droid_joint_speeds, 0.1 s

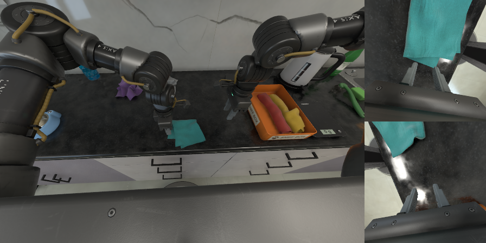R joints 114 36 -111 126 -71 12 89, 438 -222 103, 0 5 -100, 100 0 0, 40. L joints 103 7 -105 117 -70 4 109, 411 43 43, 0 -3 -100, -100 0 0, 40. Torso joints 688. Base. Head -3 56. Camera 122 -3 521, 56 -3 -83, -5 -100 0

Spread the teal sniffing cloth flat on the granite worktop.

[0.00, -0.01, 0.00, -0.02, 0.00, 0.00, -0.01, 0.64, -0.02, -0.09, -0.05, -0.07, -0.03, 0.01, -0.16, 0.64, 0.000, 0.000, 0.000, 0.00, 0.00, 0.00]
